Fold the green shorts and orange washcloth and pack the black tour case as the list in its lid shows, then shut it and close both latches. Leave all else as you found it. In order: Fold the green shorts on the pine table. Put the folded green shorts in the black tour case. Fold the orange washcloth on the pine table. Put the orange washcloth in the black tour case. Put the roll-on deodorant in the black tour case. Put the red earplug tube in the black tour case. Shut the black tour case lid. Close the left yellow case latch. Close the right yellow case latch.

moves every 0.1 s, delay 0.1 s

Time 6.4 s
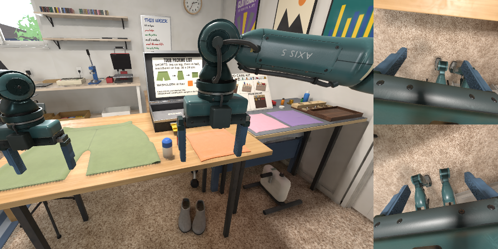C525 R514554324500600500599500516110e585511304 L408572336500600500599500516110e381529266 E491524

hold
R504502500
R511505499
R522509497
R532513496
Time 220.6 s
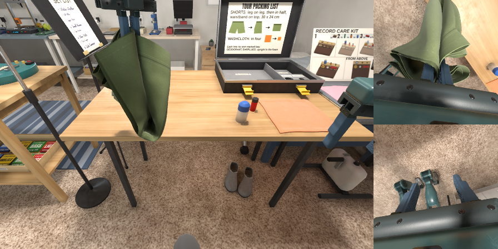C538 R581560307500600500599500483068e631539262 L467527353491600497580509559008e432499297 E500538

L498499497497514509500e512492495
L497499497497514509500e512492495
L497499497496514509500
L497499497496514508500
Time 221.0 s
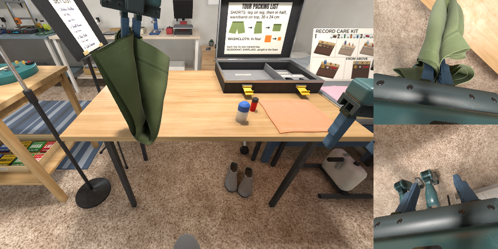C538 R581561307499600500599501483068e631539262 L466527352477597496588523541008e437496295 E500538

L498499498496515509500e510497497
L498499498497515509500
L498499498497514509500e508494495
L497500498496514509500
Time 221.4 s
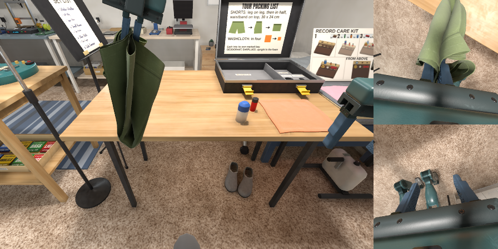C538 R581560307499600500599501483068e631539262 L465527351464593497591535520008e441494295 E500538

L498499499496513508500
L499499499497511506500
L499499499498508505500
hold
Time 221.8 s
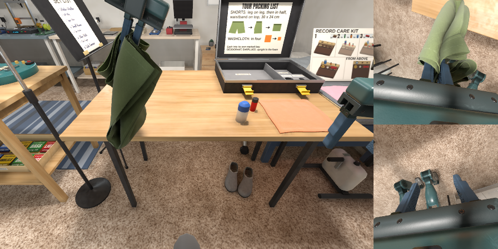C538 R581560307499600500599501483068e631539262 L464527351454589500589546501008e443493294 E500538

hold
hold
hold
hold
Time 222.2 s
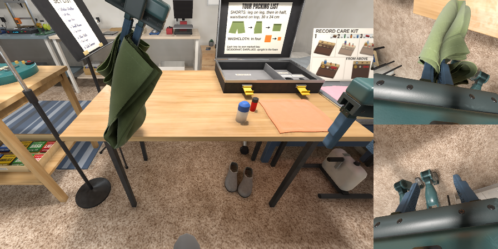C538 R581560307499600500599501483068e631539262 L464527351453588500588547501008e443493294 E500538

hold
hold
hold
hold
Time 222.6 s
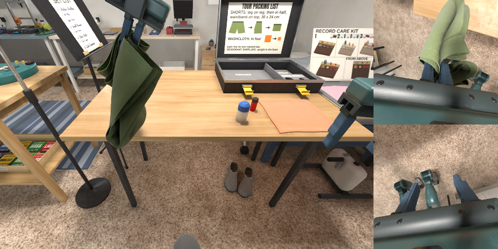C538 R581560307499600500599501483068e631539262 L464527351453589500589547501008e443493294 E500538

hold
hold
hold
hold
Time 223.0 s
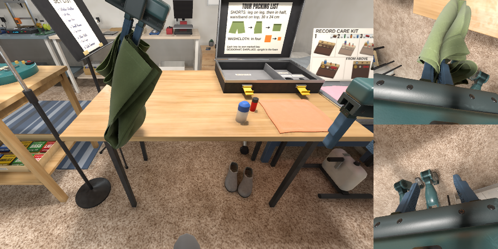C538 R581560307499600500599501483068e631539262 L464527351453589500589547501008e443493294 E500538

hold
hold
hold
hold
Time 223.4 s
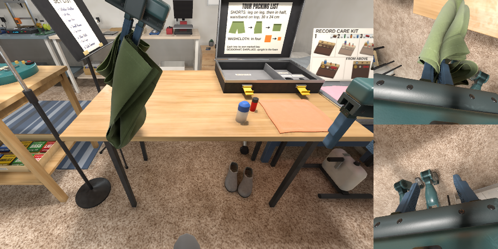C538 R581560307499600500599501483068e631539262 L464527351453589500589547501008e443493294 E500538

hold
hold
hold
hold
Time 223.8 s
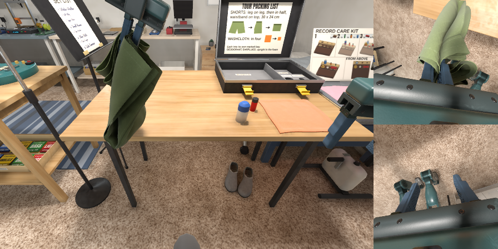C538 R581560307499600500599501483068e631539262 L464527351453589500589547501008e443493294 E500538

hold
hold
hold
hold
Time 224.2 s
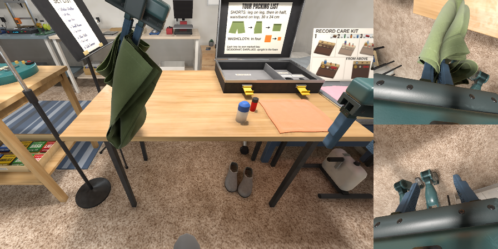C538 R581560307499600500599501483068e631539262 L464527351453589500589547501008e443493294 E500538

hold
hold
hold
hold
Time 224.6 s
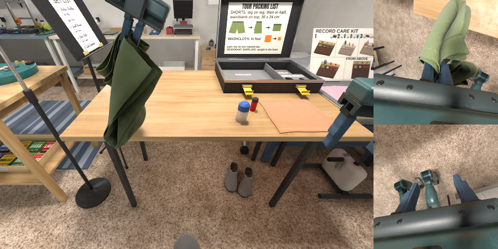C538 R581560307499600500599501483068e631539262 L464527351453589500589547501008e443493294 E500538

hold
hold
hold
hold
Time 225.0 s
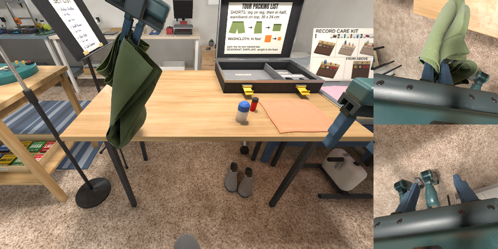C538 R581560307499600500599501483068e631539262 L464527351453589500589547501008e443493294 E500538

hold
R500499500 L500500500e502496497
R500496500 Le501494497
R500493500e500494500 Le498494500
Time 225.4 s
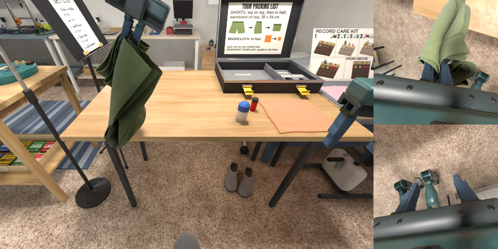C538 R581560307499600500599500483068e631539262 L464527351453588500588547501008e443493293 E500538

R500491500e500491500 L500500500500501500500e495493502
R500490500e500489500 Le495491502
R500487500e500487499 Le496489502
R500485500e500484499 Le495488502
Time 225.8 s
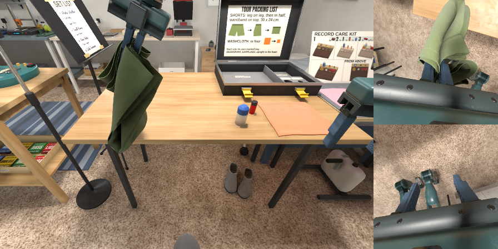C538 R581560307499600500599500483068e631539262 L464532351454589500589546500008e442494294 E500538

R500483500e500482500 Le495487503
R500481499e500481500 Le495485503
R500480499e500480500 Le495484504
R500480500e500479500 Le495484504
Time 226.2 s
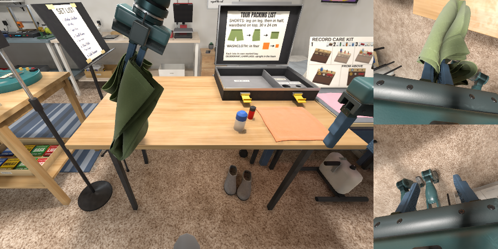C538 R581560307499600500599501483068e631540262 L464539351454589500589546500008e440496295 E500538

R500479500e500478500 Le495484504
R500478500e500478500 Le496484504
R500478500e500478500 Le497485504
R500478500e500478500 Le497485504
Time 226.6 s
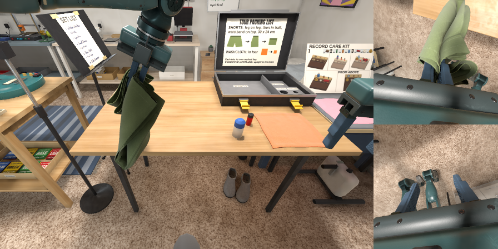C538 R581560307499600500599501483068e631540262 L464549351454589500589546500008e438498297 E500538

R500478500e500478500 Le497485504
R500479500e500479500 L500499499e498485504
R500481500e500481500 Le498486504
R500483500e500482500 Le499488503
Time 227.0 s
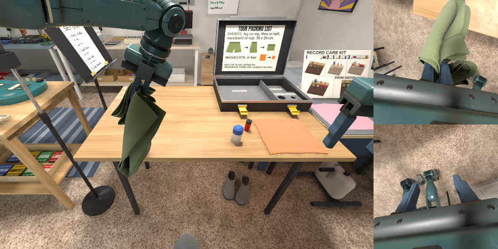C538 R581560307499600500599501483068e631540262 L464558351453589500589547500008e436501298 E500538

R500485500e500484499 Le499490503
R500486500e500486500 Le500491503
R500487499e500488500 Le500492502
R500490499e500491500 Le500494502
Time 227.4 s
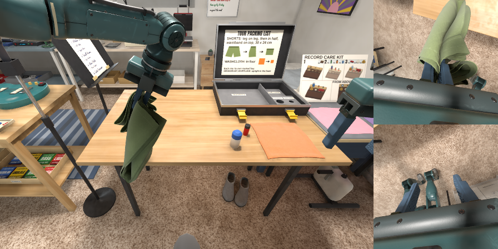C538 R581560307499600500599501483068e631538262 L464565351453589500589547500008e436503300 E500538

R501493500e500494500
R501496500e500497500 L500498500
R500498500e500498500
hold
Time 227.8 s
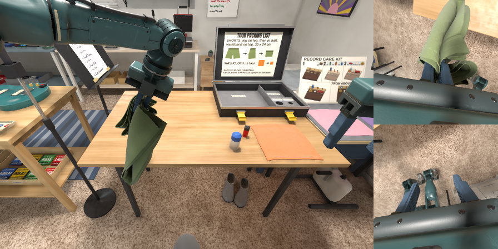C538 R581560307500600500599500483068e631539262 L464567351453589500589547500008e436504301 E500538

hold
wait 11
L499499500500502503500
L497499502501504505500
L494499504502506508500
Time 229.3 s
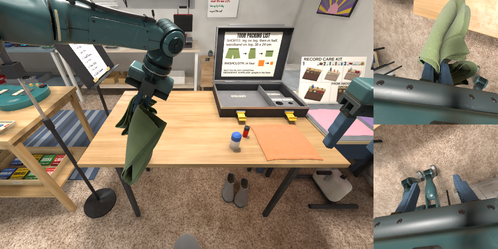C538 R581560307499600500599501483068e631538262 L464567351452588501588548500008e436504301 E500538

L491499505502507510500
L490500505502508512500
L491500506502509513500
L492499506503509512500
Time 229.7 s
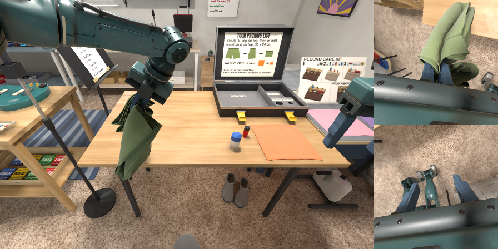C538 R581560307499600500599500483068e631538262 L460567353442581508580559493008e438503300 E500538

L492498506503508512500
L491499506503508512500
L491499506502508512500e509496498
L492499506502508512500
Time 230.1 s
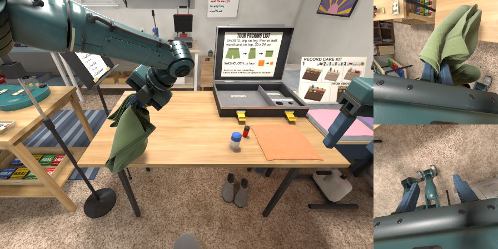C538 R581560307499600500599501483068e631538262 L457567355430569519568572486008e441503300 E500538

L493498506503509512500
L493499505503509512500
L492498505503508512500
L494499505502506510500
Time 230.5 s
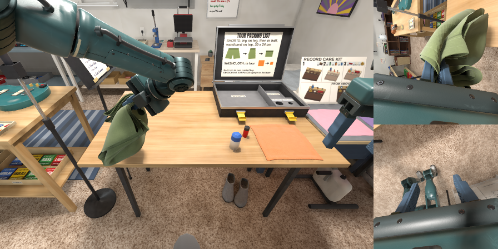C538 R581560307499600500599501483068e631539262 L453567358423555531552583482008e444501300 E500538

L496499503501504507500e500503502
hold
L499499500500501501500
hold
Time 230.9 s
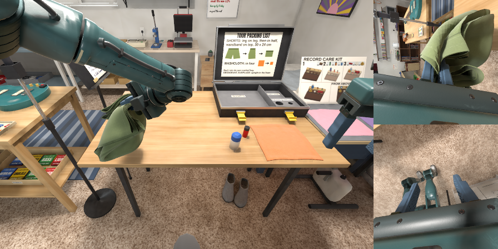C538 R581560307499600500599501483068e631539262 L451567359420547537543588480008e444502300 E500538

hold
hold
hold
hold
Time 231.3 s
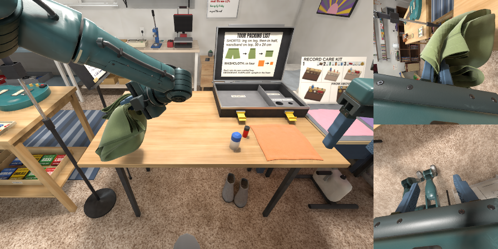C538 R581561307499600500599501483068e631539262 L451567359420547537543588480008e444502300 E500538

hold
hold
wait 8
L501499499499503500500
L502499498498506498500
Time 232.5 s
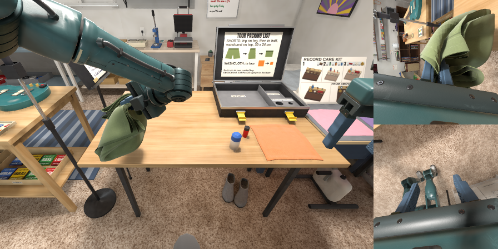C538 R581560307499600500599501483068e631539262 L451567359420547537543588480008e444502300 E500538

L504499497495509496500e481497497
L504500497493512495500e473499497
L505500497493513494500e473497495
L505499496493514494500
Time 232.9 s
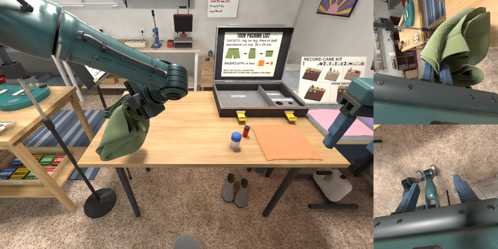C538 R581560307499600500599501483068e631538262 L453567358428554543545584469008e437501299 E500538

L506499496492514494500
L506499496492514493500
L507500497492513493500
L507500497492514493500
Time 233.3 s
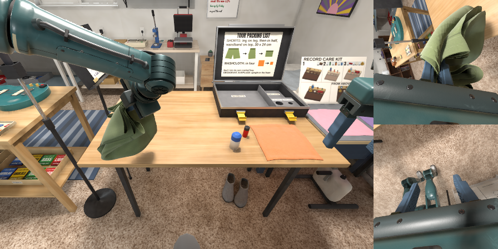C538 R581560307499600500599501483068e631538262 L455567357444566550544575451008e427499296 E500538

L507499497492514493500
L507499497492514493500
L507500497492514493500
L507500497493513493500e483503494
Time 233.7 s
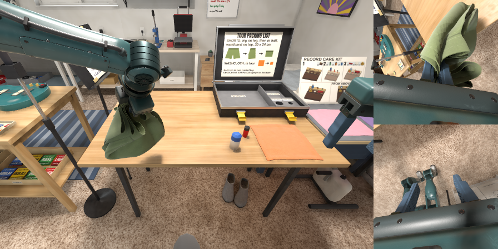C538 R581560307499600500599501483068e631538262 L458567356462577551540564434008e417500293 E500538

L508500498492513493500e484503494
L508499498492514494500
L507500498493515496500
L507500499494516498500
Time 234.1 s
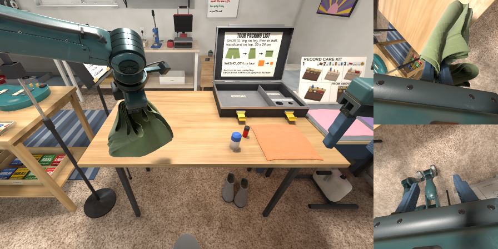C538 R581560307499600500599501483068e631539262 L461567355480585548531552421008e410502291 E500538

L507499500494516500500
L507499500494516500500
L507499500495516500500
L507499500495516500500
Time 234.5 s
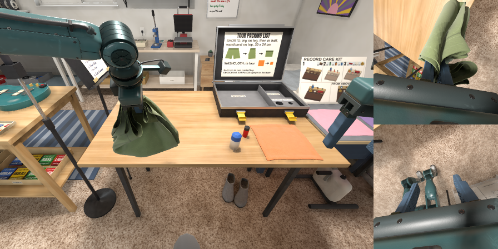C538 R581560307499600500599501483068e631538262 L464567355492590543512544411008e407505291 E500538

L508499501495516500500e500503502
L508500501494517501500
L508499500494517501500
L507499499495516500500
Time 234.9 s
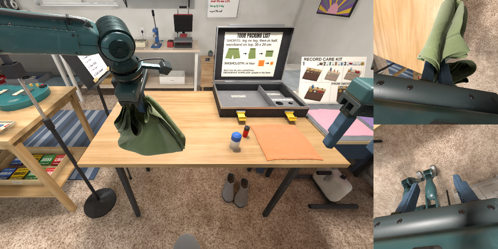C538 R581560307499600500599501483068e631538262 L467567355502593537490537408008e406507292 E500538

L507499499495516500500
L507499499495516500500
L508500498495517501500
L507499498496517501500
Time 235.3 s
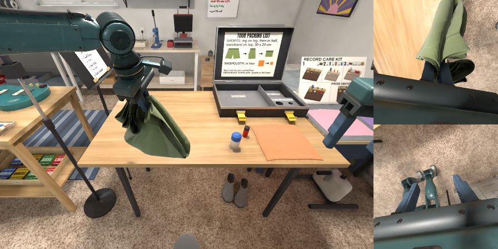C538 R581560307499600500599501483068e631539262 L470567355509596528468529410008e406510294 E500538

L507499498497517502500e505502504
L507499498498517502500e506501504
L507499498498517502500e506502504
L507500497498517501500
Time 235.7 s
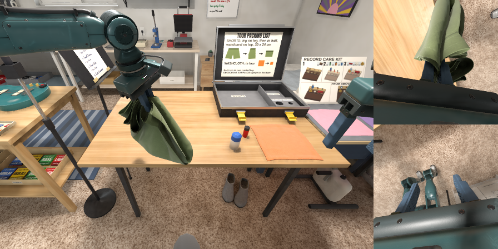C538 R581560307499600500599501483068e631539262 L473567354513597521446524419008e408512296 E500538

L507500497498517502500
L507499497498517502500
L508499497499517502500
L507499497499516501500
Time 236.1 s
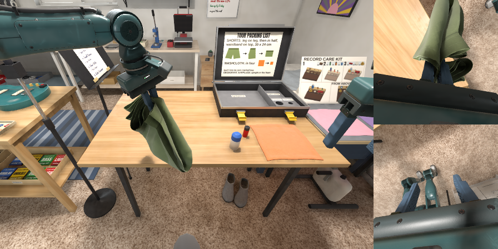C538 R581560307499600500599501483068e631538262 L477567353515598514427520435008e411513298 E500538

L506499498499513501500
L504499498499509501500
L502499499499505501500
hold
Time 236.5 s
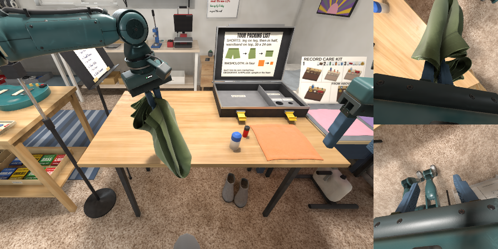C538 R581560307499600500599501483068e631538262 L479567352516598509416518449008e413515299 E500538

hold
L500500499
hold
hold
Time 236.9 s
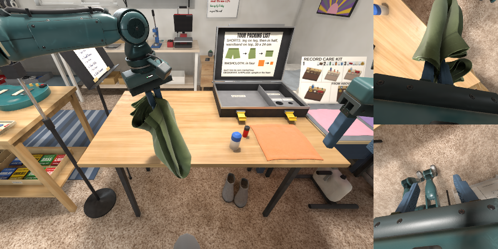C538 R581560307499600500599501483068e631538262 L479567352515598509415518450008e413515300 E500538

hold
hold
hold
hold
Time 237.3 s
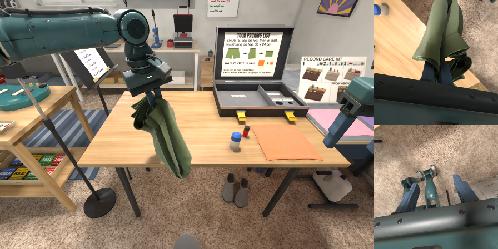C538 R581560307499600500599501483068e631538262 L479567352515598509415517450008e413515300 E500538

hold
hold
hold
L500499500
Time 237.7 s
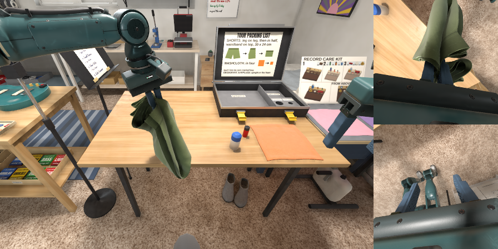C538 R581560307499600500599501483068e631538262 L479567352515598509415518450008e413515300 E500538

Le501496499
hold
hold
hold
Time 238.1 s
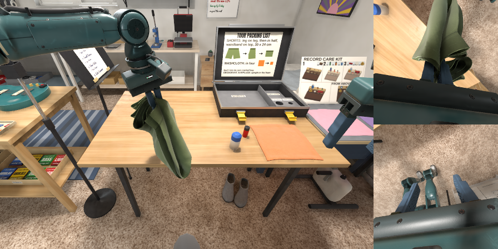C538 R581560307499600500599501483068e631538262 L479567352515598509415518450008e413514299 E500538

hold
hold
hold
hold
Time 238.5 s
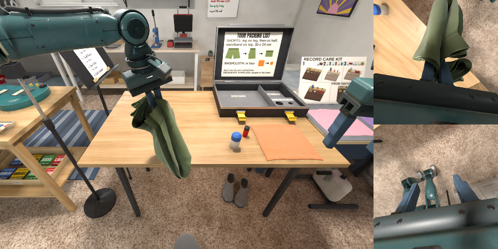C538 R581560307499600500599501483068e631538262 L479567352515598509415518450008e413514299 E500538

hold
hold
hold
hold
hold
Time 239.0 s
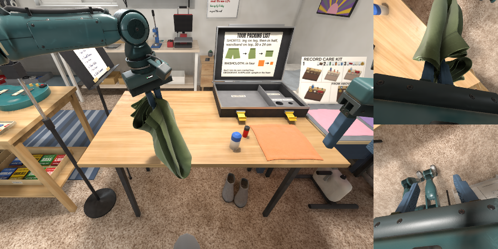C538 R581560307499600500599501483068e631538262 L479567352515598509415518450008e413514299 E500538

hold
hold
hold
hold
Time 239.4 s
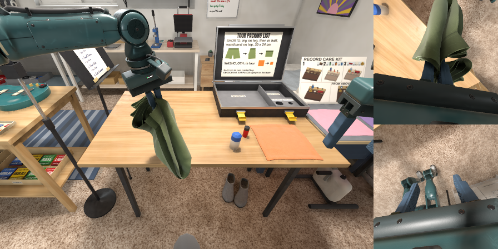C538 R581560307499600500599501483068e631538262 L479567352515598509415518450008e413514299 E500538

hold
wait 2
R497500504500502502500
R493500509500505504500
R487501515500509507500
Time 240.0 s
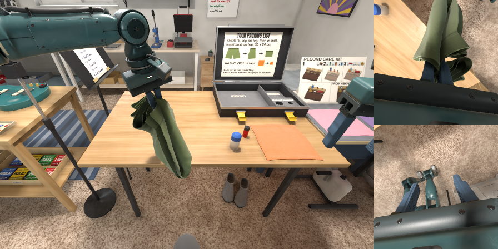C538 R581560307498600500598502482068e631539262 L479567352515598509415518450008e413514299 E500538

R483501520500512509500
R481502522500513510500
R481502522500513510497
R482502522500513510500
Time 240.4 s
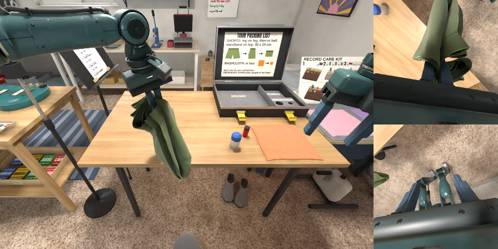C538 R574561315486599501593513466068e628539267 L479567352515598509415518450008e413514299 E500538

R482502521500513510500
R482503521500513510500
R482503521500513510497
R482502520501513510500
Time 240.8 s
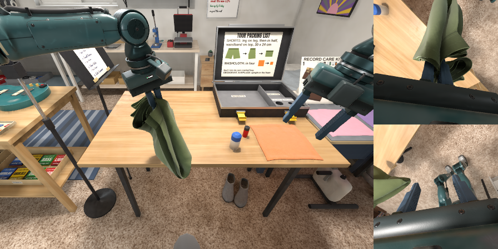C538 R566562324472596505582526449065e626541272 L479567352515598509415518450008e413514299 E500538

R482502520501513510500
R482503519500513510500
R482504519500512510497
R482503518499512510500
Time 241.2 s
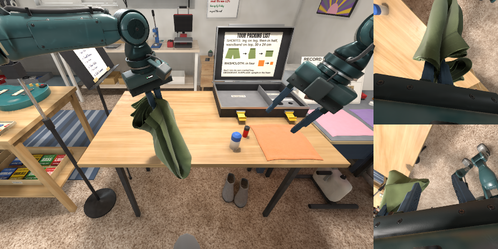C538 R558563333460591511566537435062e624543275 L479567352515598509415518450008e413514299 E500538

R482503517496510510500
R482504516493508511500
R482504515491507511500e493504510
R482504514490506512500
